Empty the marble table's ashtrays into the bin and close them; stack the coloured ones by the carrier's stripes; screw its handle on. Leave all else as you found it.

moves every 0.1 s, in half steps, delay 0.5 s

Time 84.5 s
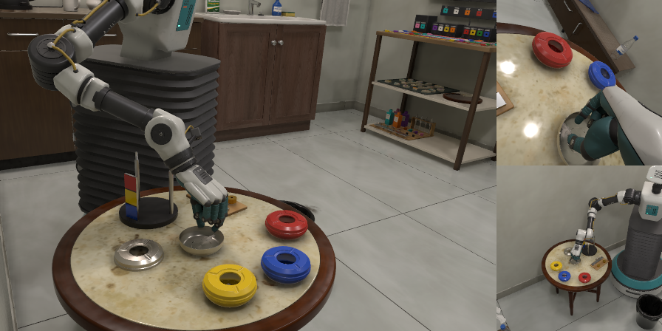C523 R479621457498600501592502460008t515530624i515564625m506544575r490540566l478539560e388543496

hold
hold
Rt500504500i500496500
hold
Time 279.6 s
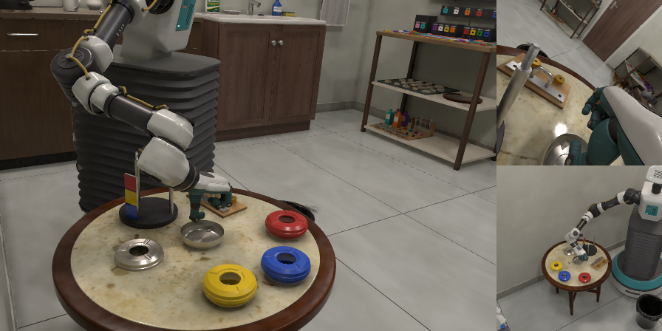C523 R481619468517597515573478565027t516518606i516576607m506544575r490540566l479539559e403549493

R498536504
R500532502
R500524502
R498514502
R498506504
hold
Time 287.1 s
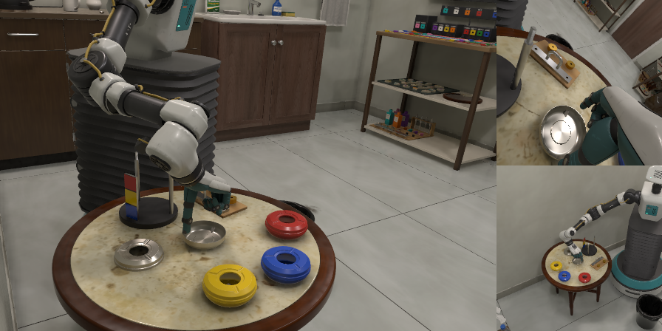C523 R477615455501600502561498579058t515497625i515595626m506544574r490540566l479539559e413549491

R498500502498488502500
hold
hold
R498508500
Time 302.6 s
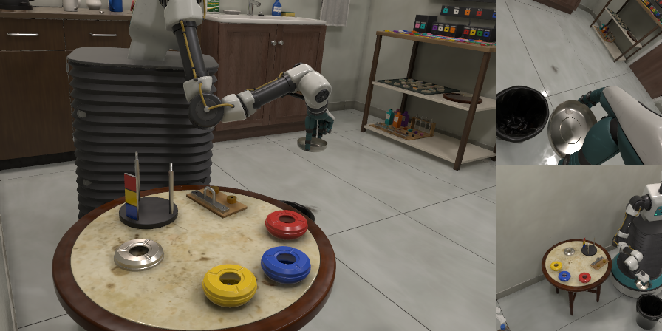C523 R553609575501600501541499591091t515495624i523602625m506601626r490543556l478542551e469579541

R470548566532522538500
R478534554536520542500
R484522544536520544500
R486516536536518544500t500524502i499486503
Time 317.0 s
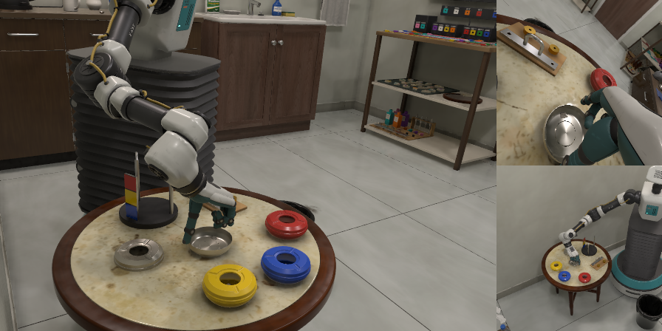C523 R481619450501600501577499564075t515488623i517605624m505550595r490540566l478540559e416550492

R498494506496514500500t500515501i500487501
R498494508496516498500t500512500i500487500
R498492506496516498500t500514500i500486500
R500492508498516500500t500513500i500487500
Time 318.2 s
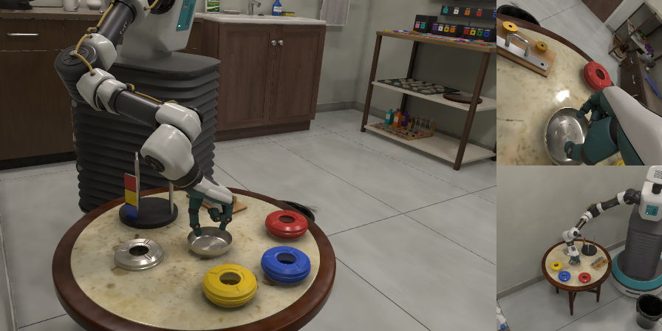C523 R481619452501600498587500550026t515519625i516576625m506544574r490540566l478540559e405546491

R498494506496516500500t500502500i500498500m499500500r500500501l501499500
R498494508496516498500t500506499i500494499m500500499r500500499l500500499
R500494508496516498500t501509498i501492498m500500497r500500497l500500497
R500494508498516500500t500498501i499502501m500500501r500500501l500500501
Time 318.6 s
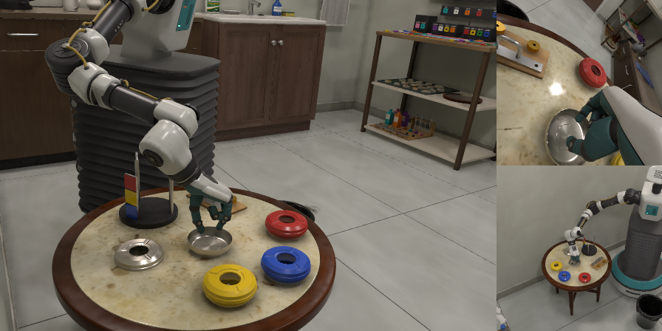C523 R481618453501600495592501538014t515526625i515567625m506544574r490540566l478540559e400543491

R500494506498514500500i499506501
R498494506496514500500t499493502m500500502r500500502l500500502
R498494506496516500500m500500501
R498494508496516500500
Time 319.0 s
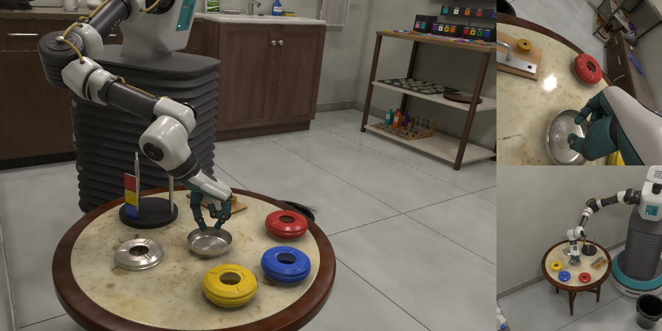C523 R481618453500600493596502529007t515531624i516562625m506544573r490540566l479539559e396539490

R500494508496516500500
R500494508496514498500
R500494506498514498500
R498494506498514500500
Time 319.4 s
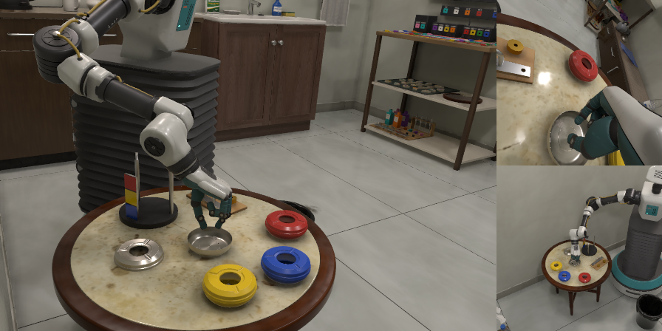C523 R481618454500600490598502517008t515530625i515563625m506544574r490540566l479539560e394537490

R500494506496514500500
R500494508496514500500
R500494506498510498500
R498496504
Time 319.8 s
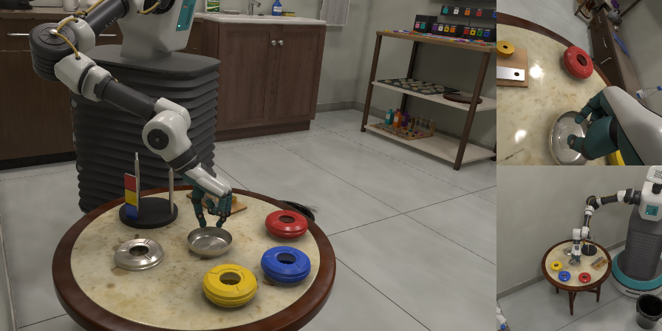C523 R481617455499599488600502506009t515529625i515564625m506544574r490540566l479539559e391536491

hold
hold
hold
hold
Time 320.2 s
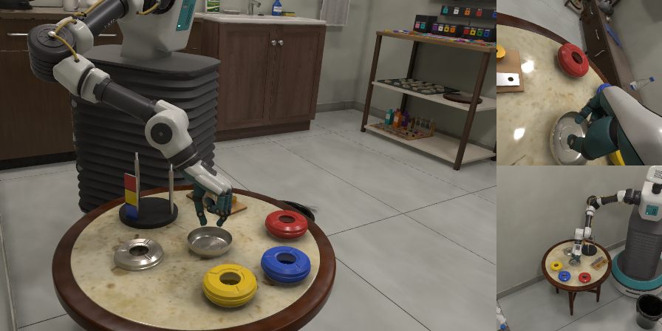C523 R481617456498599487600502497009t515529625i515564625m506544574r490540566l479539559e390538492

hold
R496496502
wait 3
R500510504
R502526506498500496500
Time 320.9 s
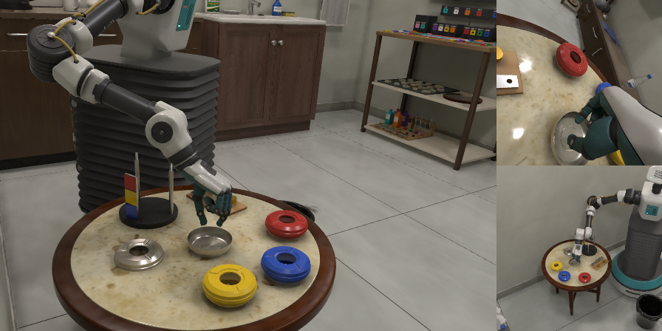C523 R481617456498599486600501494009t515529625i515564625m506544574r490540566l479539559e389538492

R502536508500500494500
R502532508500500494500
R500522506
R500514504
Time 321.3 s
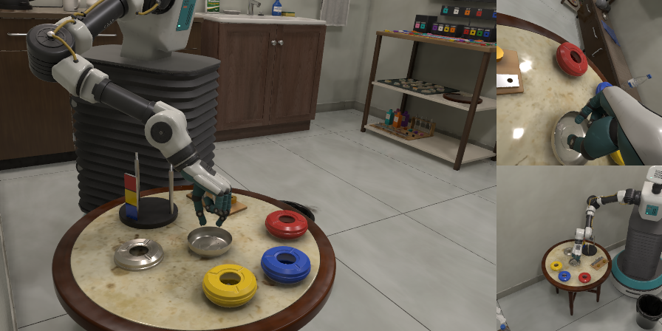C523 R481617456498599486600501494009t515529625i515564625m506544574r490540566l479539559e389537492

hold
hold
hold
hold
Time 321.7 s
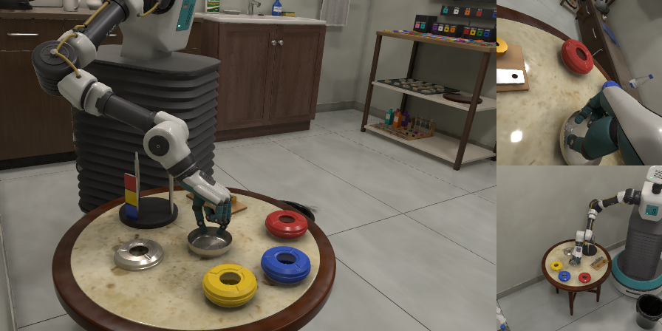C523 R482624457501599486600498494009t515529625i515564625m506544574r490540566l479539559e390548498

Rt500506500i500496500
hold
hold
Rt501506499i501496500
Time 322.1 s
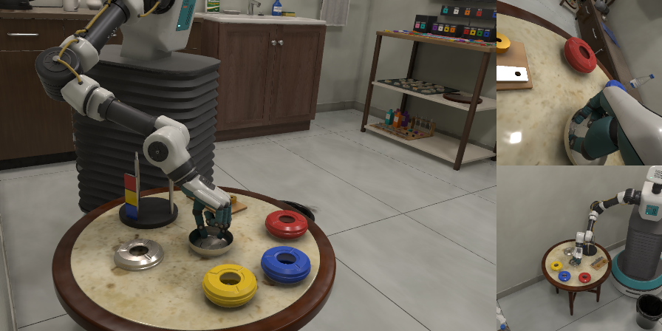C523 R482626458502599486600498494009t515529625i515564625m506544574r490540566l479539559e390550500

Rt501506499i500496500
Rt501505500i500496500
Rt501504500i501496500
Rt501504500i501495500
Rt501505500
Ri500495500
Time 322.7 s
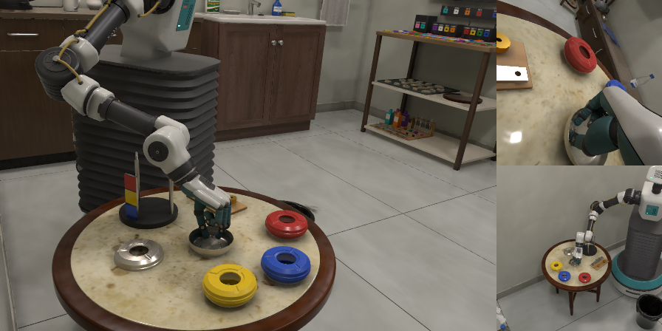C523 R482626458501599486600498494002t514534625i516560625m506544574r490540566l479539559e390550500

Rt500506500i500495499
Ri500495499
Rt501506499i501495498
Rt501506497i501494498
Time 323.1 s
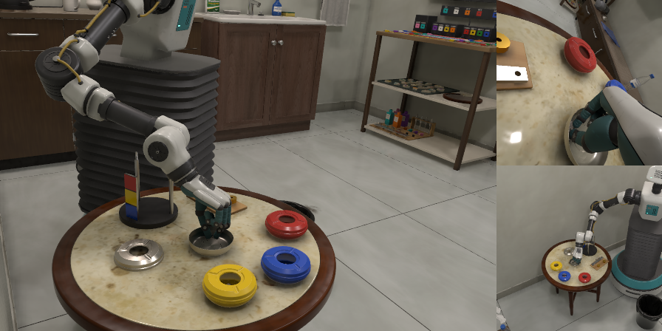C523 R482626458501599486600498494000t514538625i516556626m506544574r490540566l479539559e390550500

Rt502512495i502489496m500500497r500500498l500500498
Rt503517493i503484494r500500497l501500497
Rm500500497
Rm500500497r500500497l501501497
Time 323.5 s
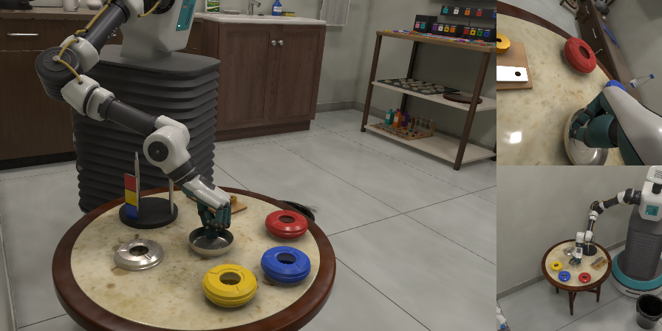C523 R482626458501599486600498494000t514541626i516553626m506544574r490540566l479539559e390550500

R498498502t502516494m500500497r500500497
Rm500500497l500500498
Rm500500497r500500497l500500498
Rm500500497l500500498
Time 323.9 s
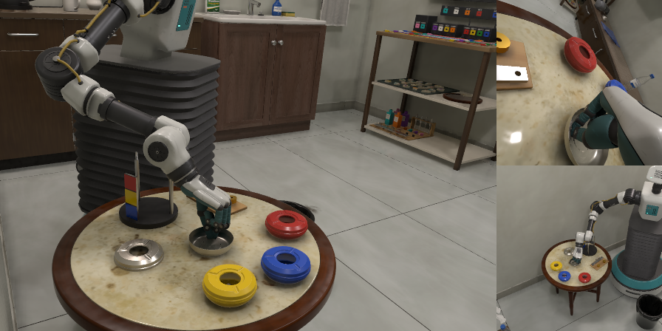C523 R482626458501599486600498494000t514542625i518552626m506544572r490540564l479539558e390550500

R498498502504500500500m500500497r500501497l500501498
R498498502510500500500m500500497l500501498
R498496502514500498500
R500496504516500498500m500501498r499501499
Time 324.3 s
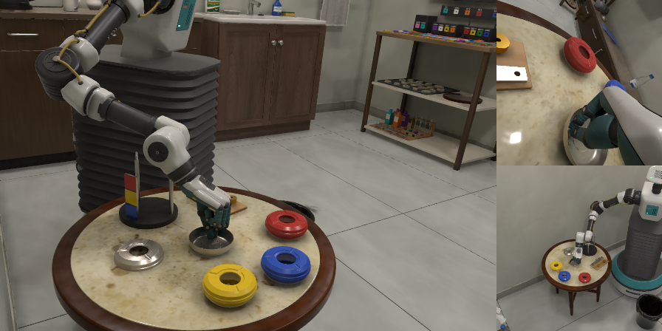C523 R482626458502599486600497494000t514543625i521550626m506544569r490540561l479540555e390550500

R500494504516500500500r499501499l500501499
R500494504516500500500m500501499
R498494502516500498500r500501499
R498492502516500498500r500502499
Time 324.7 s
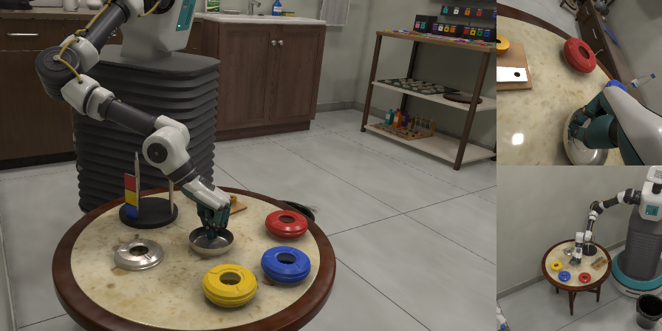C523 R482626458502599489600498494000t514543624i521550626m506544565r490541558l479541552e391550499

R500492502514500500500
R500492502514500500500
R500494502510500500500
hold
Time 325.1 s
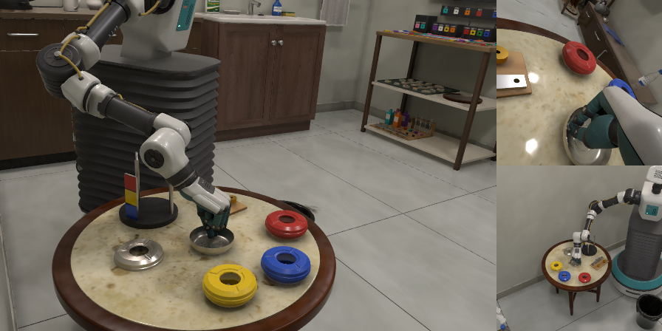C523 R482626458502600501600498494000t514543624i521550626m506545563r490542557l478542551e393548496

hold
hold
Rt502507498i497494498
Rt501503499i496498499m500500501r500499501l501499501
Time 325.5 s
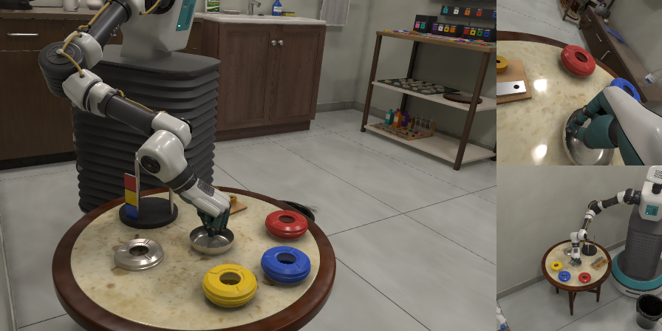C523 R482625459503599512600498494000t514543624i521550626m506545563r490543556l478542551e395547495

Rt501502499i497499499m500499504r500498504l501498503
Rm500499506r500498505l501498504
Rt502505498i501496499r500499505l500499504
Ri501495499r500500502l500500502
R498496502504502500500
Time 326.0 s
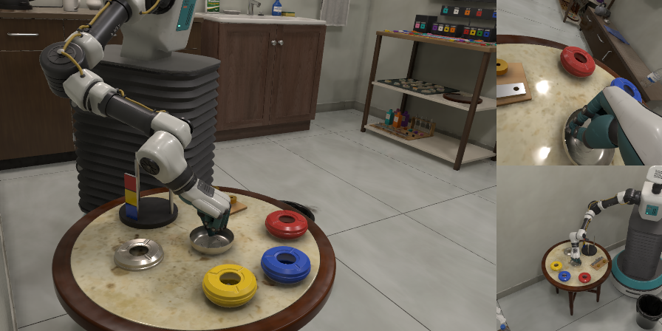C523 R482625459503599514600498494000t514543624i521550626m506545563r490543556l478542551e396546494

R496496500510506500500
R496496500514508502500m500500499r500500499
R498496500516510504500
R496498500516510504500l501500499
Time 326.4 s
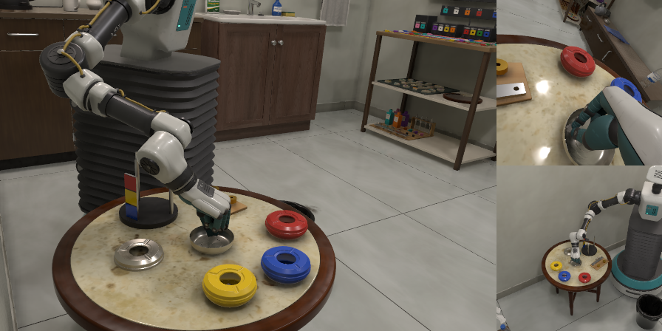C523 R482625459503599514600498494000t513542624i517553626m506544568r490541561l479540555e396547494

R496498500516510504500t501504498i500496498
R496498500516510502500
R496498500516510502500
R496500502512508502500i501497499
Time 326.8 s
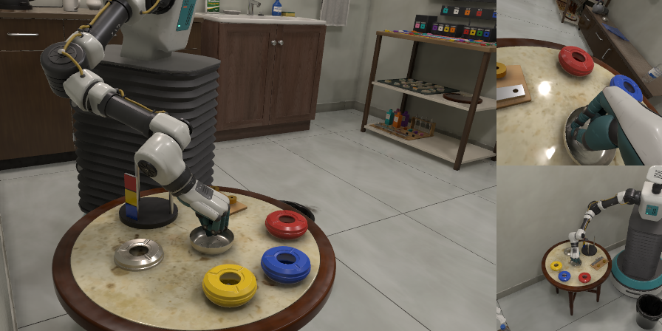C523 R482625459503598519600499490000t513542624i518552626m506544569r490541561l478540556e396547494

R498500504t502507498i501494498
R498498506t503513496i502489496
R500496506t503516495i502485494m500500498r500501498l500501498
R498494506t502511497i500490496m500500497r500501497
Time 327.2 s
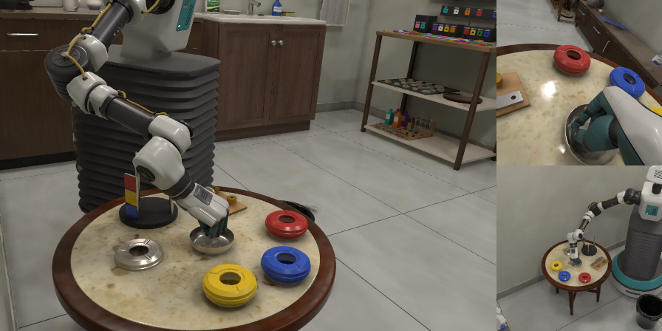C523 R481626459502595531599503483000t513541624i518551625m506544568r490541560l479540555e399548494

R500494506t502508498i497492497
R498492506t503506498i495494497m500500497r500501498l500501498
R500492506t506508498i499491497m500501498r500501498
R498490504t507510497i501489496m500501498
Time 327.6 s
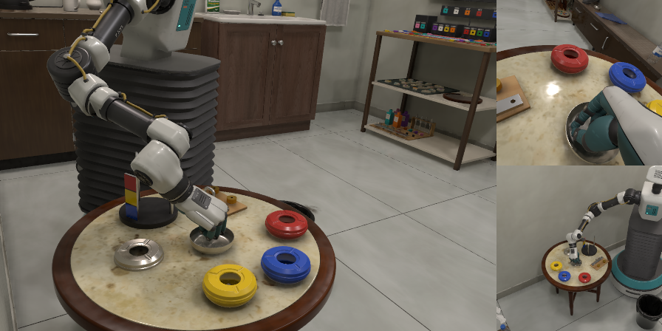C523 R481626459503593536598505480000t513542623i519551625m506544568r490541560l479540555e400549494

R500490502500500500500t508511496i502488495
Rt508512497i502488495
R500494504t508513497i502488495
hold
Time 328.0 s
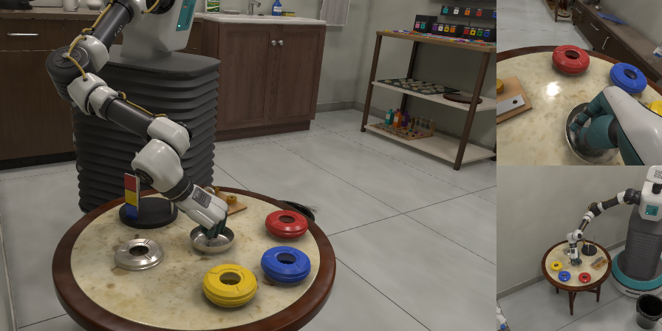C523 R481626460503593536598505480000t509547622i518549625m506544565r490542558l478541552e399548494

Rt507496501i499505501m500499503r500499502l501499502
Rt507496501m500498506r500498505l501498504
Ri500505502m500498507r500498507l501498506
Rt506498500m500499506r500499506l500499505
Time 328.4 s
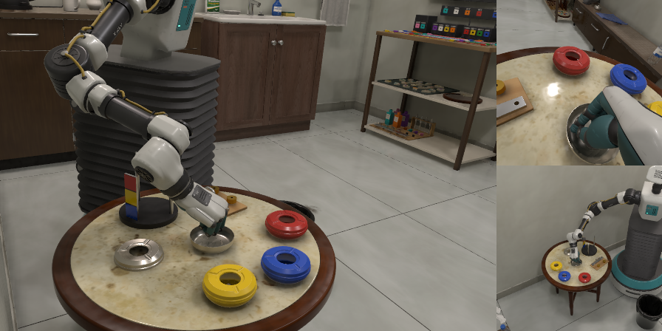C523 R481625461503593536598505480000t508547622i518546624m506545563r490543556l478542551e399547494

Rm500500505r500499504l500499504
Rt505503499i501499499m500500503
R498490500t505502500i501500500m500500501
R498476498498496500500t505494501i500507502
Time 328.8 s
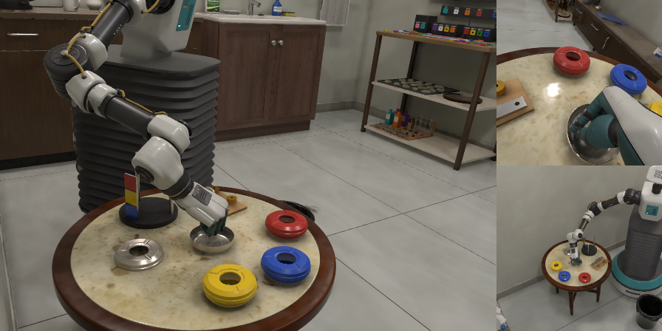C523 R481625461503593536598505480000t508544624i518547624m506544566r490542558l479541553e398547494

R500466494496490498500t504483501i499517502m500500501r500500501
R500470494490480496500t504478501i499522502l500500501
R502476496486470492500i498516500
R502482498484466492500t501492500
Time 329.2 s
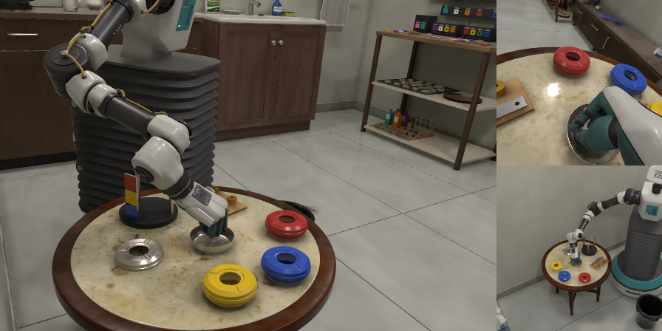C523 R481625461503593536598505480000t509544623i518548625m506543573r490540564l479539559e398547494

R502484498484466492500i498502499
R500488498484466492500
R500488498482464492500
R502488498482466492500t501501501
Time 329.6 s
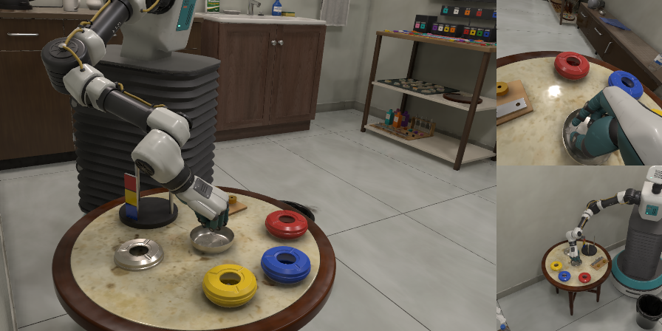C523 R481620459501594533599503487006t513531624i518562627m506543574r490540565l479539559e398543491

R502486498484466492500i499500500
R500486498484466492500
R500488498484466492500
R500488498486470494500
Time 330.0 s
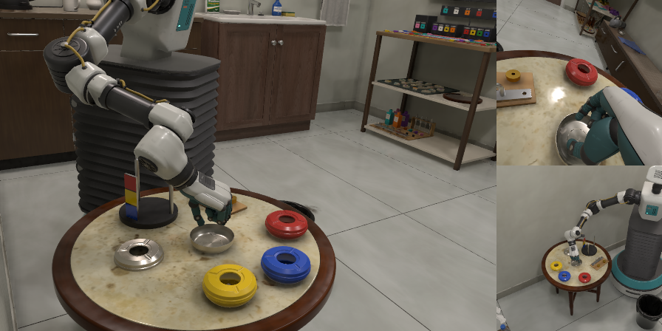C523 R481618458500597523600498508018t514523624i516570626m506543574r490540566l479539560e400543490

R500490500490476496500
R500492500494488498500
R498496502498496498500
hold
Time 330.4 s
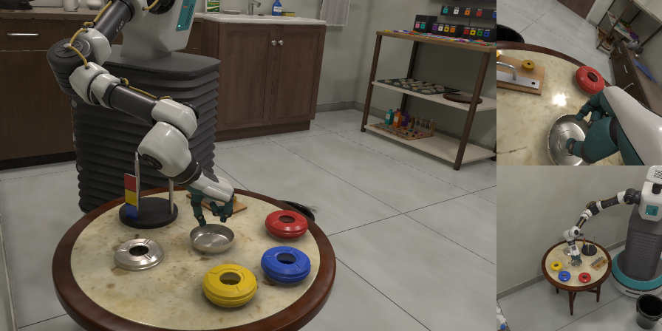C523 R482616457502599512594495533018t514524625i516570626m506543574r490540566l479539560e402543490

hold
hold
Rt500498500i499503500
Rt500488502i499514502
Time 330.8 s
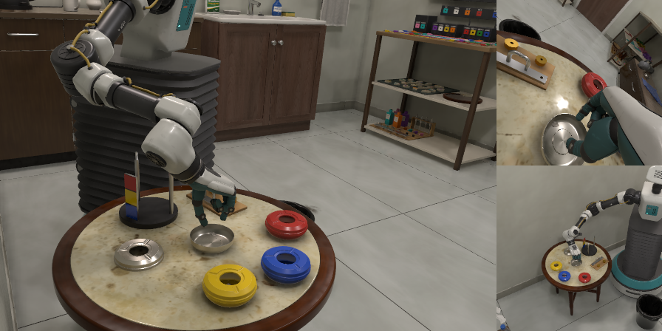C523 R482615456504600503585495552018t514524625i515570626m506543574r490540566l479539560e404544490

Rt500475501i499525501
Rt501470499i501527499
Rt501474497i501522496
hold
hold
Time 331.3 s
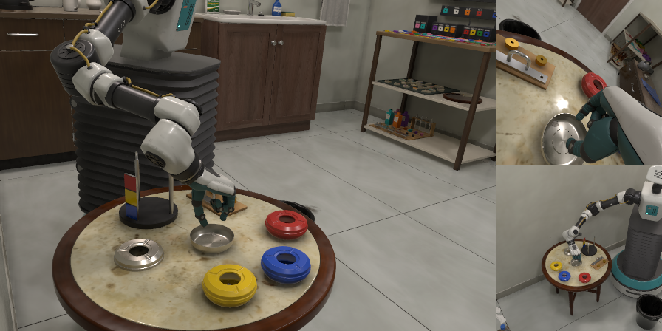C523 R482615456505600503585494552018t514524625i515571626m506543574r490540566l479539560e404544490

hold
hold
R502498508500494498500t500506501i500497501
R504502512502490496500t500516501i500488502
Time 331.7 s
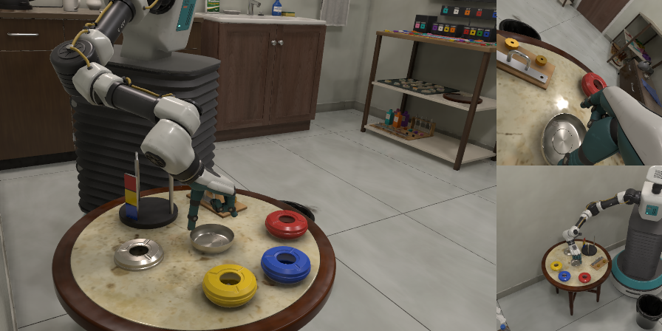C523 R482615456505600503585494552065t515492624i515601625m506543574r490540566l479539560e404544490

R506504514504488494500t500517497i500488501
R506502512504488494500t500514493i500490500
R504502514506486494500t500513485
R504502514506486496500t501510486i500493489
R506504514504486496500t500505491i500489484
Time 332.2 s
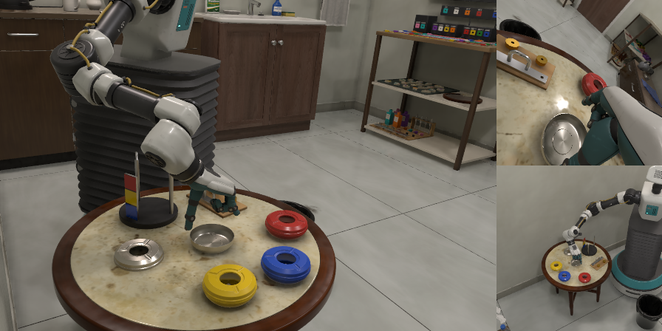C523 R482615456505600503585494552071t515488623i515605624m506543574r490540566l479539560e404544490

R506504514504488494500t500505495i501489483
R504502514504488494500t499501499i500497498
R504502514504488494500t500507498i500498504m500500499r500500499l500501499
R506502514504486494500t500502499i500500499m500501500r500500501l501500500
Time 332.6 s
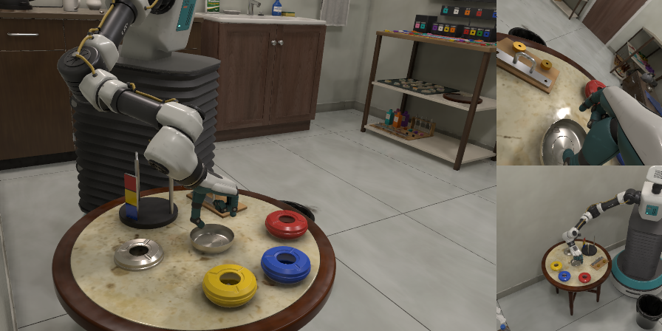C523 R484617459509599507579489560043t516509617i515590626m506543574r490540566l479539560e408548491

R506504514504486494500t501506498i501493494m500500498r500500499l500500499
R504502512504488496500t501508498i502490493m500500497r500500497l501500497
R504502512504492496500t500499500i499503500m500500501r499500500l500500501
R502498508502496498500t500495501i500503499l500500501
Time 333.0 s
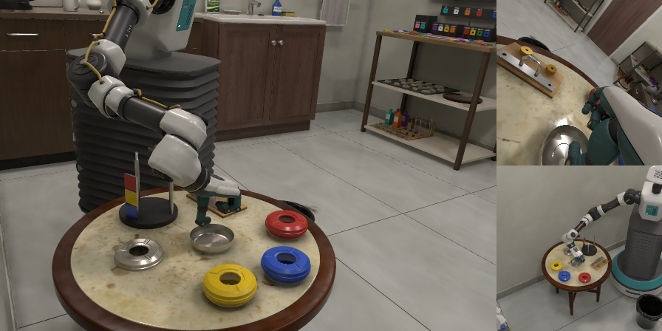C523 R485618461512599512572484567029t516517607i516578610m506543574r490540566l479539560e412551493

R500496504r500500502
Rr500500501
hold
hold
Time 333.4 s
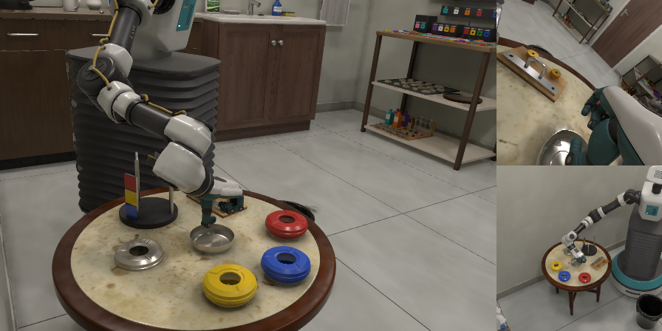C523 R487620464514598516565479573020t516523605i516573608m506544572r491540565l479539558e417553494

R498510502
R498524502
R500532504
R500530502
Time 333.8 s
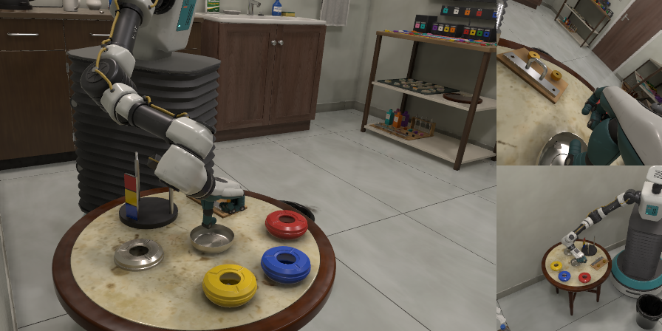C523 R487620464515597517564477574026t516518606i516576607m506544574r490540565l478539559e419554494

R498522504
R498512502
hold
R500498502
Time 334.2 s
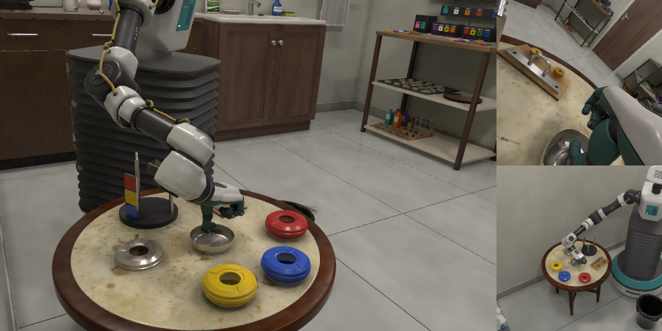C523 R487624464515597517564477574027t516518606i516576607m506544574r490540566l478539559e421555495

hold
hold
R498498506
R498498508
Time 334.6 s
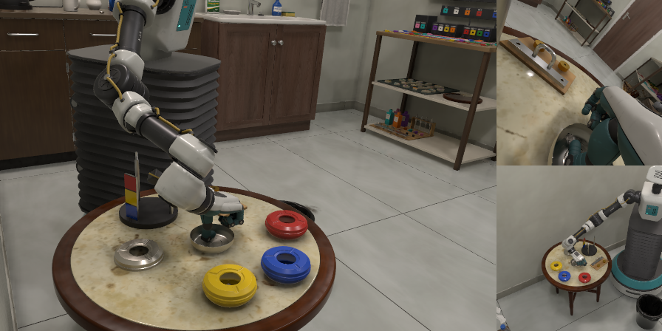C523 R487629464515597517564477574027t516518606i516576607m506544574r490540566l478539559e425557496

R498498508
R498498508
R498498510
R496498510
R496496508
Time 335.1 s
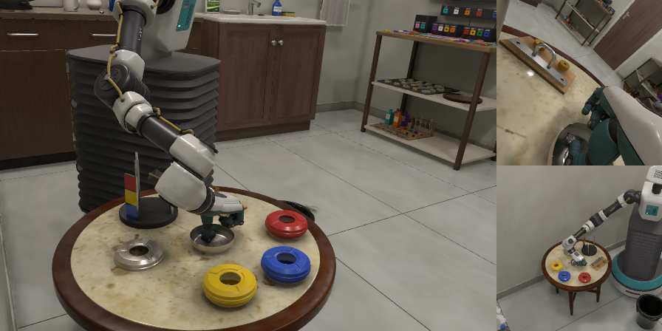C523 R487629465515597517564478574027t516518606i516576607m506544574r490540566l478539559e425557496

R498498508
Rt501500501
hold
hold
